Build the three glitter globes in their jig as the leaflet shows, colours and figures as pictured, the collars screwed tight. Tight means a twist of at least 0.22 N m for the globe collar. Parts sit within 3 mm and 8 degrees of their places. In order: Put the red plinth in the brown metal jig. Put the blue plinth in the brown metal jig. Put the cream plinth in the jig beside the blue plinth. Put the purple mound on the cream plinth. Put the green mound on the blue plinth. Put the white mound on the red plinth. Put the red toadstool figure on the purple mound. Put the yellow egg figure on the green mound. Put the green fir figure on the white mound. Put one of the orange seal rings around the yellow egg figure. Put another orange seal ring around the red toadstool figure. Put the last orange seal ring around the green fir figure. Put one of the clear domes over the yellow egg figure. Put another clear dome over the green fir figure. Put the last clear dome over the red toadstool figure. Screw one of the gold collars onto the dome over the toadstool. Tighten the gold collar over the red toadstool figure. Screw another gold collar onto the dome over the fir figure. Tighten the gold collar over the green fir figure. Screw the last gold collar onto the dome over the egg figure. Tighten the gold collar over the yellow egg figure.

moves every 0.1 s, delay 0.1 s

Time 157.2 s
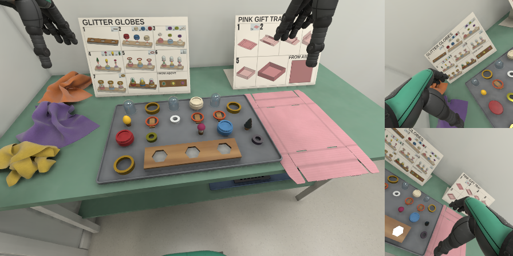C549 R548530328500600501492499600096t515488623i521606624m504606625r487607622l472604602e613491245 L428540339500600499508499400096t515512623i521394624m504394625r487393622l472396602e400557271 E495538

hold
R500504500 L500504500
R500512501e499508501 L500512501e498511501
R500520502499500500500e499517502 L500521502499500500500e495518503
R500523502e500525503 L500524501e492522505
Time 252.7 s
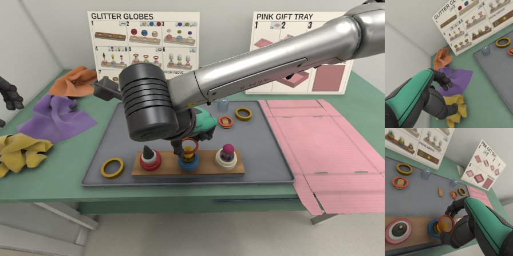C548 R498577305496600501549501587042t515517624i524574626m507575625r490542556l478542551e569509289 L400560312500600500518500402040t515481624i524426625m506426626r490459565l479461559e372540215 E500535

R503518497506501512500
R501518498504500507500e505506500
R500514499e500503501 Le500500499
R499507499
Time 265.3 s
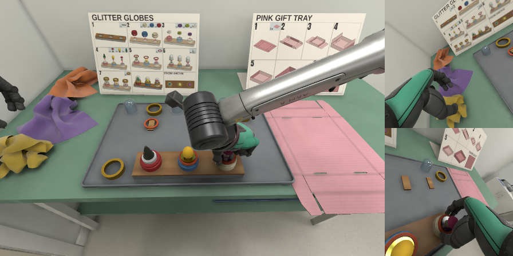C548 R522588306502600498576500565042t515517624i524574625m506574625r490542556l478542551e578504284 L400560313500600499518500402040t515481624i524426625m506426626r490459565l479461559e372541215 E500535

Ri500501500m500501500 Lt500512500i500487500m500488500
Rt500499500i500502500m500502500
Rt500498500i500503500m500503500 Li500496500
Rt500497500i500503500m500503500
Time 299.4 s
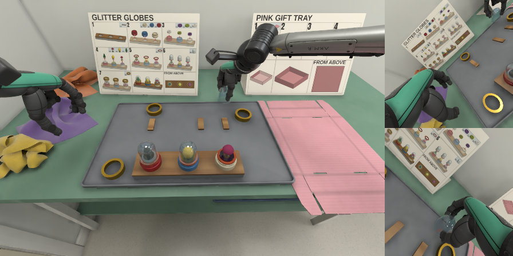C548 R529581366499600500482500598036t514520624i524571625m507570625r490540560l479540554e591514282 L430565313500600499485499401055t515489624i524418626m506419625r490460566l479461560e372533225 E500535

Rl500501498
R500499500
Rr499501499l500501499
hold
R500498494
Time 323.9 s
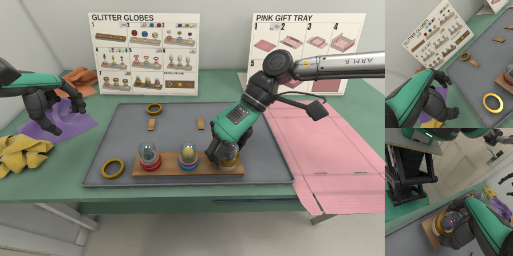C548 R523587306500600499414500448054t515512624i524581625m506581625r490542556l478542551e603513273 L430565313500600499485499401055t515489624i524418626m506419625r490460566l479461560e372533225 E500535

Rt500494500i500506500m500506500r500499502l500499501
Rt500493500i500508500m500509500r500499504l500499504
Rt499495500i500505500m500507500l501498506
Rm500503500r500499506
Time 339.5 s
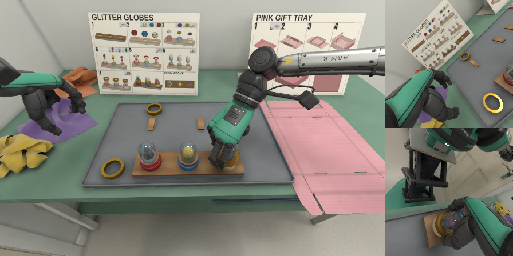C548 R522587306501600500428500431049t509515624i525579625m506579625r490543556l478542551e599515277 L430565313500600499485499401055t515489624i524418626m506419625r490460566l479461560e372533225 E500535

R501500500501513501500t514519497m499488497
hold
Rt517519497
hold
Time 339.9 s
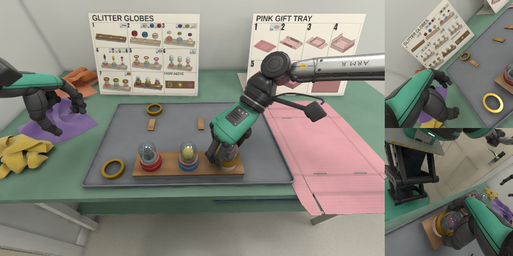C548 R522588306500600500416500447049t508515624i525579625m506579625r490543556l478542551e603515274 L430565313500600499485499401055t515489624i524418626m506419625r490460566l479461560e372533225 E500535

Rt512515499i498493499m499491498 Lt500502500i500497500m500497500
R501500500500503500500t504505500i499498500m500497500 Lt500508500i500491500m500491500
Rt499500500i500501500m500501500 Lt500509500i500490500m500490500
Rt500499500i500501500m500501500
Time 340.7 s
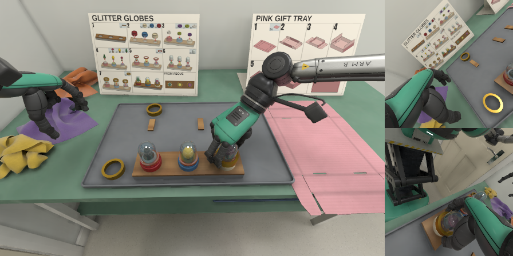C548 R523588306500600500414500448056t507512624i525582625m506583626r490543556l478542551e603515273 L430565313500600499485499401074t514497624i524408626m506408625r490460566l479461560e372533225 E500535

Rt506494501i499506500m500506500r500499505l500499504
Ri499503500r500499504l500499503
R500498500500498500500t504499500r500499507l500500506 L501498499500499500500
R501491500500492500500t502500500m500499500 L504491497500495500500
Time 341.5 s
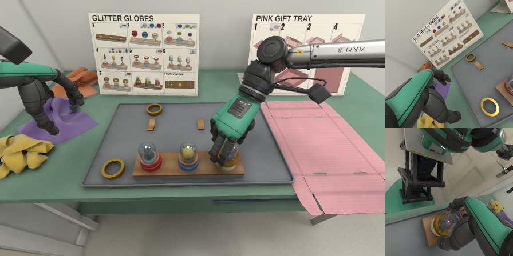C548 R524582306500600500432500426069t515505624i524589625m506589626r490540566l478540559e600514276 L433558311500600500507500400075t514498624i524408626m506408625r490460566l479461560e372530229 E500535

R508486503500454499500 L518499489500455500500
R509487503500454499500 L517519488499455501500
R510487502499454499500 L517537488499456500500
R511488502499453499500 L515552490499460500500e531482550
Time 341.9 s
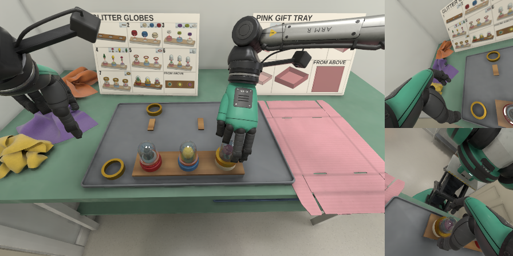C548 R527576307500600501490501401069t515505624i524589625m506589626r490540566l478540559e590512282 L440560306500600500564500423075t514498624i524408626m506408625r490460566l479461560e379514245 E500535

R512489503500453499500 L513560491499466500500e531494547
R513490503500454500500e485482500 L509561493500476501500e526505540
R513490503500454499500e484469494 L507556494500486500500e520514530
R513489503501454499500e487467490 L504542496500493500500
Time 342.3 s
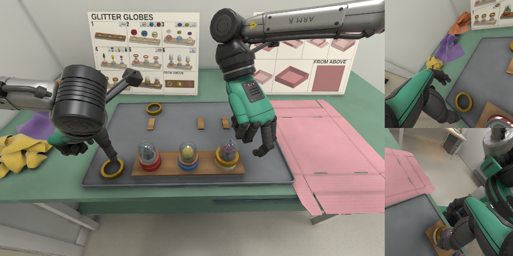C548 R532571308499600500552501415069t515505624i524589625m506589626r490540566l478540559e584509284 L445583303499600499590501456075t514498624i524408626m506408625r490460566l479461560e390511264 E500535

R513491503501454499500e495472487 L502530497
R515491503500454500500e505480486 L501515500
R515492503500454499500e513487486
R515493503500454499500e521493485 L500499500
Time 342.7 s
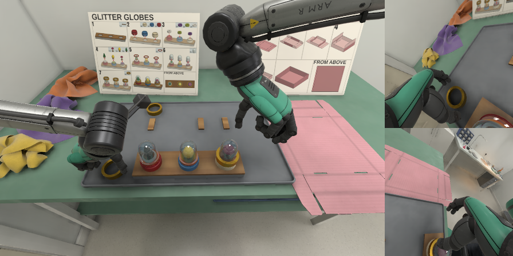C548 R538568309499600501593501463069t515505624i524589625m506589626r490540566l478540559e582497279 L446594302499600499592500460075t514498624i524408626m506408625r490460566l479461560e394515270 E500535

R515493503500454499500e527496482
R515494503500454500500e532499478
R515494504500454500500e536502474
R515494504501455500500
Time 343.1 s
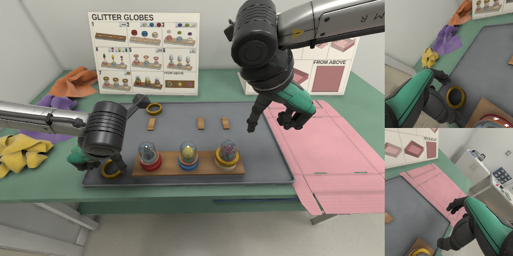C548 R544565311499600500596501527069t515505624i524589625m506589626r490540566l478540559e592495272 L446594302499600499592500460075t514498624i524408626m506408625r490460566l479461560e394515270 E500535

R515493503501455500500
R515494503500454500500
R516494503500454500500
R517494503500454500500e545548456
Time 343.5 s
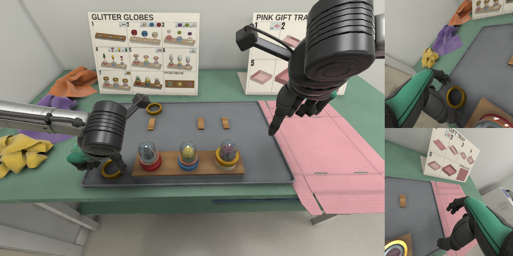C548 R550563313499600500561501579069t515505624i524589625m506589626r490540566l478540559e610501259 L446594302499600499592500460075t514498624i524408626m506408625r490460566l479461560e394515270 E500535

R519494504501455500500
R524496506501456500500
R527497507501460500500
R525503506500472500500
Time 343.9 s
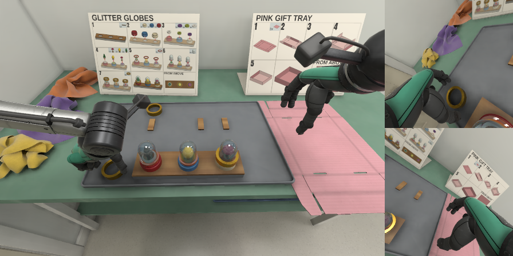C548 R558561315499600500503500600069t515505624i524589625m506589626r490540566l478540559e625520241 L446594302499600499592500460075t514498624i524408626m506408625r490460566l479461560e394515270 E500535

R518508504500484500500
R509508502500493500500
hold
hold
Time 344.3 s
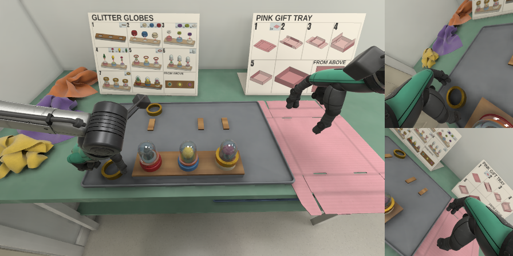C548 R565563316499600500481499598069t515505624i524589625m506589626r490540566l478540559e628529231 L446594302499600499592500460075t514498624i524408626m506408625r490460566l479461560e394515270 E500535

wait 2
L500506500
L500513501501500499500
L500515500
L499513500
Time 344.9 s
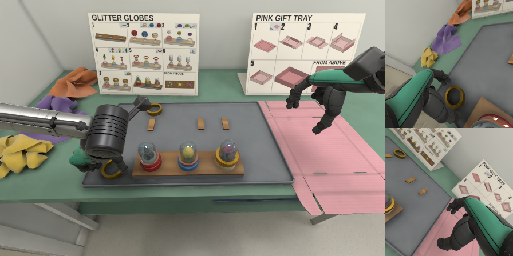C548 R565563316499600500482499598069t515505624i524589625m506589626r490540566l478540559e628529231 L446597302500600500592500460075t514498624i524408626m506408625r490460566l479461560e394516271 E500535

L500507500
hold
hold
hold
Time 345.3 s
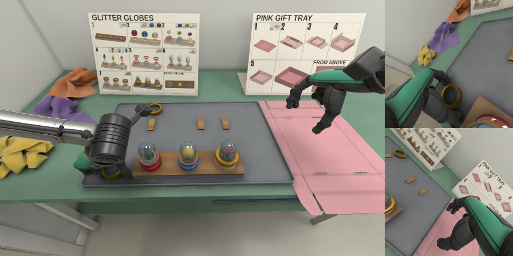C548 R565563316499600500482499598069t515505624i524589625m506589626r490540566l478540559e628529231 L446600302500600500592500460075t514498624i524408626m506408625r490460566l479461560e395518271 E500535

Lt501493500i500505500m500506500
Lt501487500i500510500m500511500
Lt500487500i500511500m500512500
Lt500488500i500511500m500512500
Lt500495500i500508500m500504500
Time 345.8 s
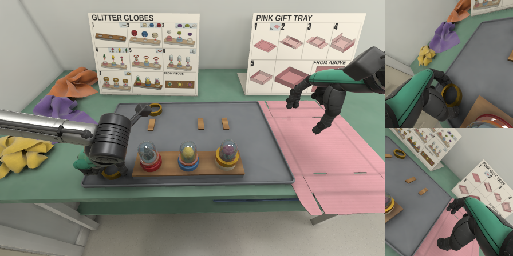C548 R565563316499600500482499598069t515505624i524589625m506589626r490540566l478540559e628529231 L446600302500600500592500460054t515487624i524418626m506418625r490460566l479461560e395518271 E500535

Li499501500m500502500l500500499
Lt501487499i499502500m500504499r500500497l500500497
Lt501482497i499505499m500506498l501500497
L500496499m500507498r500500497
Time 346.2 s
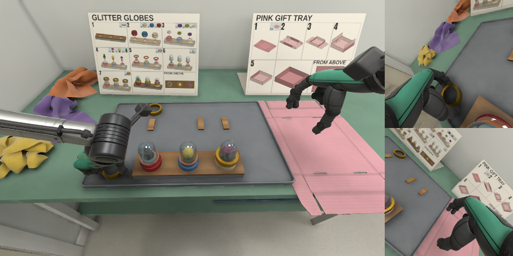C548 R565563316499600500482499598069t515505624i524589625m506589626r490540566l478540559e628529231 L446600302500600500592500460052t515486625i524419626m506419625r490460564l479461558e395518271 E500535

L500487499t501482497i499510499m500511498r500500497l501499497
L500477500t501483498
R501499499 L500470500r500500497
L500470500t501483497r500499497l500500498
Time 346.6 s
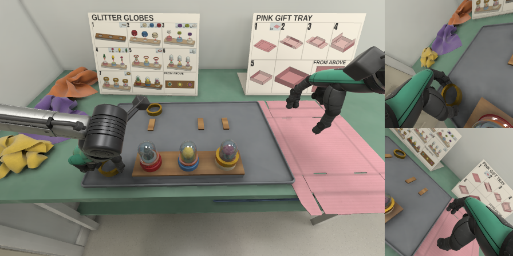C548 R565563316499600500482499598069t515505624i524589625m506589626r490540566l478540559e628529231 L446594302500600500592500460051t515485624i524420626m506419625r490460561l479460555e394516270 E500535

L500476500e498489493
L500485500t501481497i499508499m500509498r500499497l500500498
L500493500
hold
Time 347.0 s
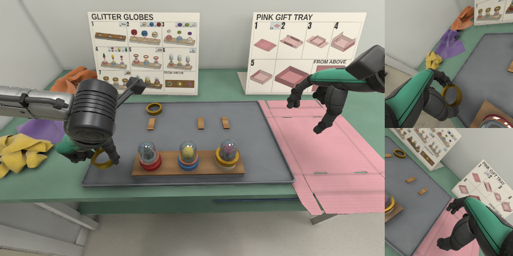C548 R565563316499600500482499598069t515505624i524589625m506589626r490540566l478540559e628529231 L446585302500600500592500460051t515486624i524420626m506420625r490459558l479460553e392512267 E500535

Lr499499499l500499499
hold
R500500500 L500498500
L501490500500499500500r500498499l500499499
L503479500500498500500
L513468501500496500500e512478502
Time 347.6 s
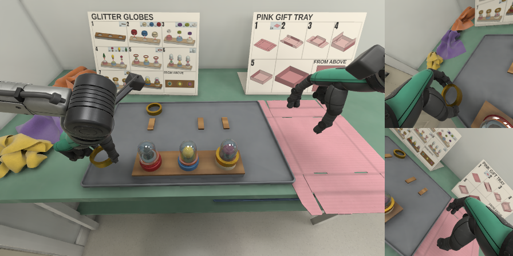C548 R565563316499600500482499598069t515505624i524589625m506589626r490540566l478540559e628529231 L446582302500600500592500461051t515486624i524420626m506420625r490457556l478459551e392511266 E500535

L524462502500494500500e527461506
L539466503500492500500e546450511
L550476504500491499500e556458516
L552492504499492499500e557473519
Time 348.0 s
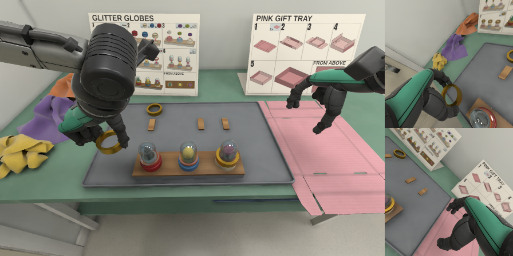C548 R565563316499600500482499598069t515505624i524589625m506589626r490540566l478540559e628529231 L458569303500600501595500469051t515486624i524420626m506420625r490457556l478458551e402499269 E500535

L545505504499494499500e551483516
L527515502e535493511
L510517501501499499500
L501512500
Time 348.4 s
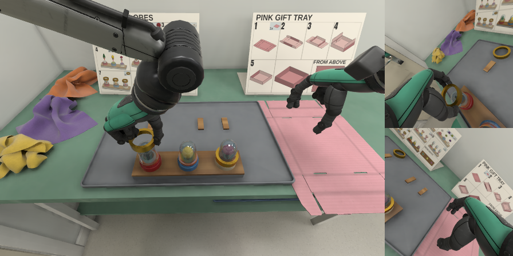C548 R565563316499600500482499598069t515505624i524589625m506589626r490540566l478540559e628529231 L473571304501600500597499476051t515486624i524420626m506420625r490457556l478458551e423490275 E500535

L499505500
hold
hold
R500500500
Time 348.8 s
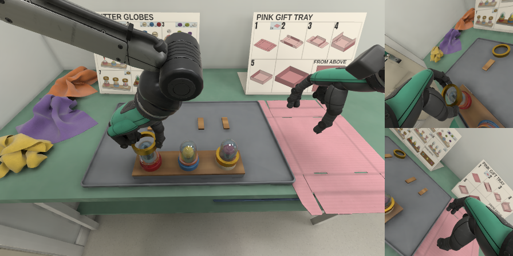C548 R565563316499600500482499598069t515505624i524589625m506589626r490540566l478540559e628529231 L473574305501600501597499476051t515486624i524420626m506420625r490457556l478458551e424491276 E500535

L500504500
L499511500499500500500
L499518500
L500521500
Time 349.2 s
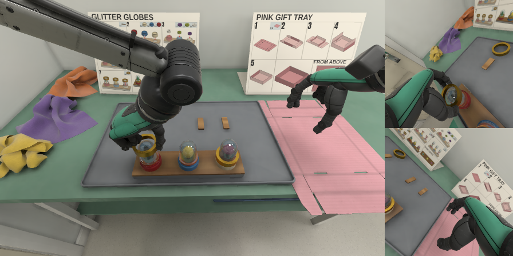C548 R565563316499600500482499598069t515505624i524589625m506589626r490540566l478540559e628529231 L473577305501600500597499476051t515486624i524420626m506420625r490457556l478458551e424492277 E500535

L500520500
L500515499
L500510499
L500507500
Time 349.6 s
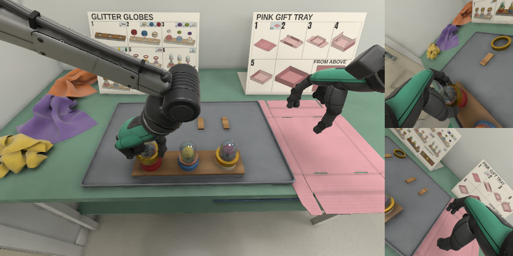C548 R565563316499600500482499598069t515505624i524589625m506589626r490540566l478540559e628529231 L473584304501600500597499476051t515486624i524420626m506420625r490457556l478458551e425495280 E500535

L500507500
L500508500
L500507500
hold
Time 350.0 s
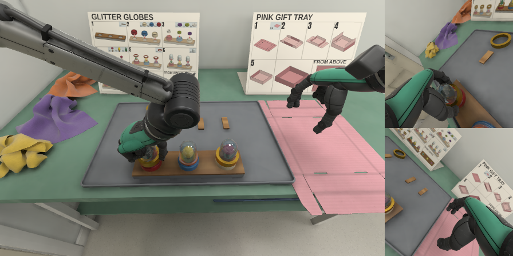C548 R565563316499600500482499598069t515505624i524589625m506589626r490540566l478540559e628529231 L473587305501600500597499476051t515485624i524420626m506420625r490457556l478458551e426497281 E500535

hold
hold
L500501500499516499500e495495495
L500501499499533499500
L500501499500547500500
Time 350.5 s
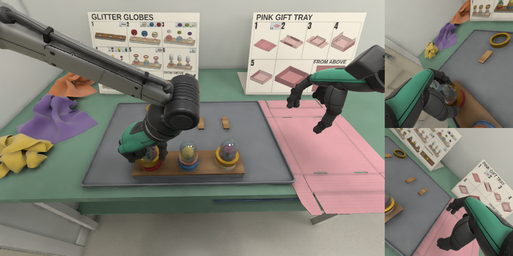C548 R565563316499600500482499598069t515505624i524589625m506589626r490540566l478540559e628529231 L473587305501600499595499470051t515486624i524420625m506420625r490457556l478458551e426496281 E500535

L500501499501554500500e468494482
L500501499500558500500
L501501498500559500500e442518476
L501501498500559499500e429543472
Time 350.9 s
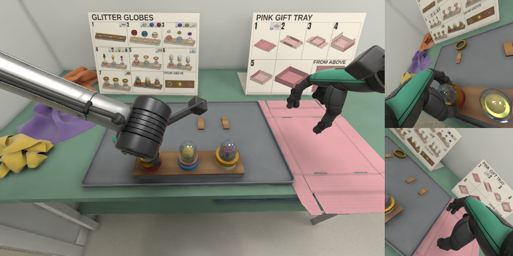C548 R565563316499600500482499598069t515505624i524589625m506589626r490540566l478540559e628529231 L473588305500600498553498415051t515486624i524420625m506420625r490457556l478458551e414494274 E500535

L500501498500558499500e428557465
L499502499500556499500
L499502499501553500500
L500501499500549500500
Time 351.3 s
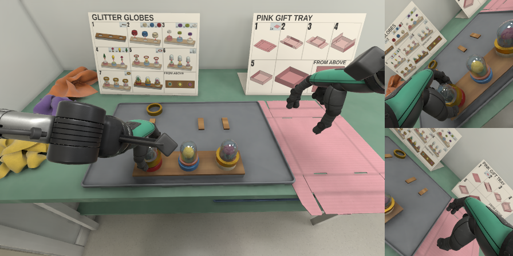C548 R565563316499600500482499598069t515505624i524589625m506589626r490540566l478540559e628529231 L473588304499600497476497403051t515485624i524420625m506420625r490457556l478458551e388511261 E500535

L500502499500545499500
L500502499500542499500
L499501500500540499500e494515497
L500501500500540500500e497522506
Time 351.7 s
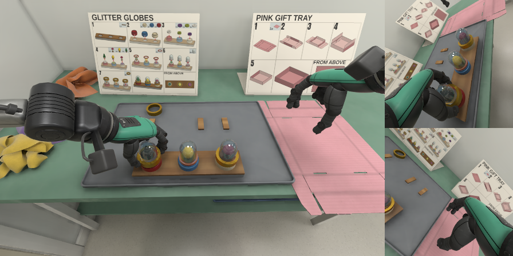C548 R565563316499600500482499598069t515505624i524589625m506589626r490540566l478540559e628529231 L472588304498600499423498437051t515485624i524420625m506420625r490457556l478458551e381516253 E500535

L500501500500541499500e501526510
L499501500500547500500
L499501500499554500500
L500501500499558500500
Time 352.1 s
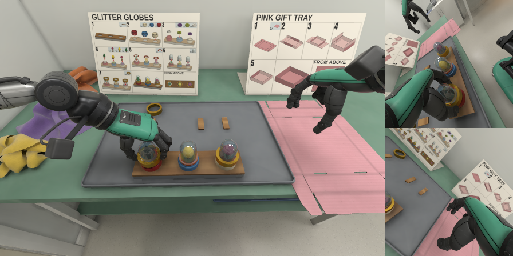C548 R565563316499600500482499598069t515505624i524589625m506589626r490540566l478540559e628529231 L472588304498600500401498489051t515486624i524420625m506420625r490457556l478458551e382524256 E500535

L500501500499559500500t500482497i500508499
L500501500500559500500
L501501500500560500500e538502538
L501501500500560500500
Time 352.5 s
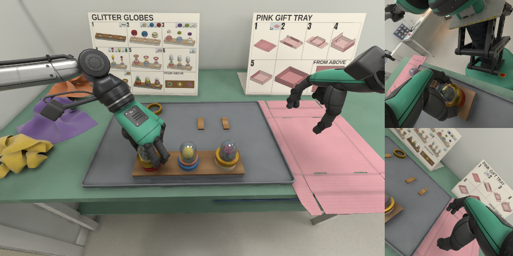C548 R565563316499600500482499598069t515505624i524589625m506589626r490540566l478540559e628529231 L472588304499600502423498564051t515486624i524420625m506420625r490457556l478458551e392527271 E500535

L501501500500559501500e542494531
L501501500500559501500e540491525
L501501501500558501500
L501501500500553501500e530495515
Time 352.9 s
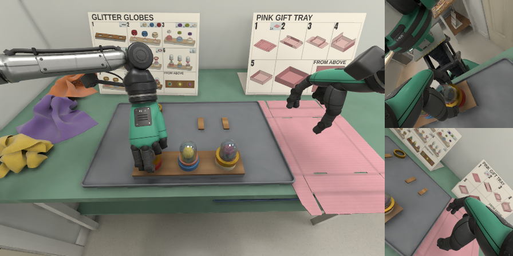C548 R565563316499600500482499598069t515505624i524589625m506589626r490540566l478540559e628529231 L472588304501600502495498600051t515486624i524421625m506420625r490457556l478458551e407526283 E500535

L501501500500545501500e523491510
L501501500500528501500
L500501500500512500500
L500501500
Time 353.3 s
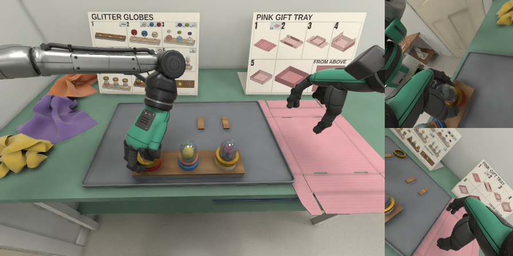C548 R565563316499600500482499598069t515505624i524589625m506589626r490540566l478540559e628529231 L472588304501600501553499585051t516486624i525420625m506420625r490457556l478458551e417523287 E500535

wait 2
Lt500490499i499504500m500505499
Lt500499500i500501500m500501500
Lt500501500i500499500m500499500
Lt500501500i500498500m500499500
Lt500502500i500498500m500498500
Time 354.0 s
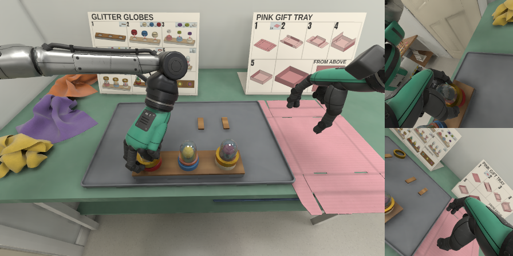C548 R565563316499600500482499598069t515505624i524589625m506589626r490540566l478540559e628529231 L472588305501600501554498584054t516487624i525419625m506419625r490457556l478458551e417523287 E500535

Lt500502500i500497500m500497500
Lt500508500i500493500m500492500r500501502l500501501
Lm500494500r500502506l501502505
Li499496500r500501504l500501504
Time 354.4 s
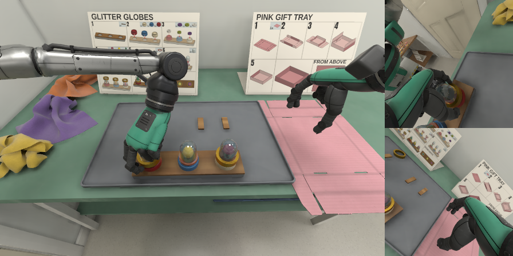C548 R565563316499600500482499598069t515505624i524589625m506589626r490540566l478540559e628529231 L473588305501600501555498584064t516492624i525413625m506413625r490457557l478459551e417523287 E500535

Lt500502500r500503504l500501503
L500500500500493500500r500502504l500500502
L500500500500478500500e494498497
L499499500500462500500l501500502
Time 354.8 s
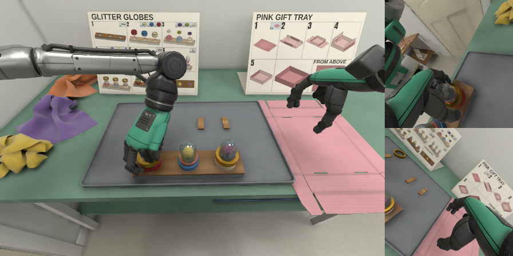C548 R565563316499600500482499598069t515505624i524589625m506589626r490540566l478540559e628529231 L473588304501600501549498587070t515496624i524411625m506411625r490461563l478460556e416523287 E500535

L499499500500451500500r500500502
L499500499499445500500l500500502e469505484
L499500499499442499500l500500502
L499499499500442499500r500499501e460500472
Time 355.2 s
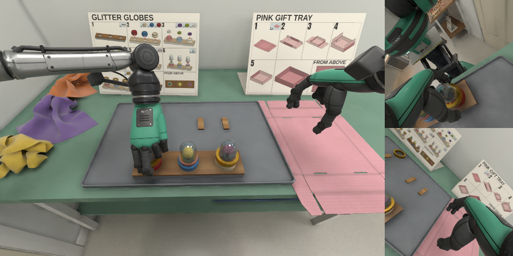C548 R565563316499600500482499598069t515505624i524589625m506589626r490540566l478540559e628529231 L472588305499600501482498598070t515496624i524411625m506411625r490461565l478460558e408524283 E500535

L499499498500442499500
L500499498500442499500e461500464
L500500499500441499500
L500500499500442499500e468496460
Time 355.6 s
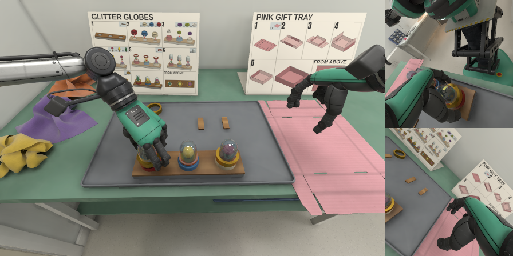C548 R565563316499600500482499598069t515505624i524589625m506589626r490540566l478540559e628529231 L472588304498600501416498554070t515496624i524411625m506411625r490460566l478460559e393524271 E500535

L500499499500445499500
L501498498501448499500
L501499498501453499500e486495475
L501499499501457499500
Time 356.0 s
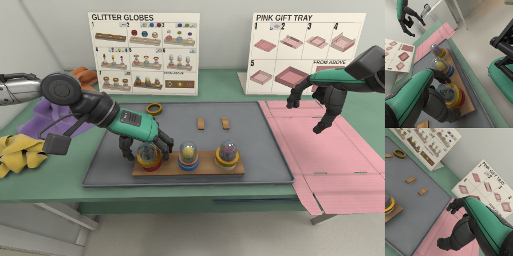C548 R565563316499600500482499598069t515505624i524589625m506589626r490540566l478540559e628529231 L472588304498600499402498481070t515496624i524411625m506411625r490460566l478460559e382523257 E500535

L501500499501458499500e494501489
Re500502501 L501500499500458500500e496511496
L501499500500457500500
L501499500501454500500
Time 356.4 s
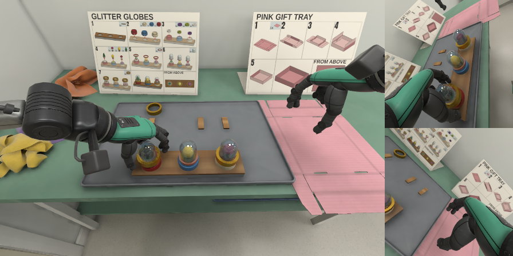C548 R565563316499600500482499598069t515505624i524589625m506589626r490540566l478540559e628529231 L472588304499600498429498430070t515496624i524411625m506411625r490460566l478460559e379523251 E500535

L502500501501450501500
L502499501501447501500
L501499501501444501500
L500499500501442501500e549491551
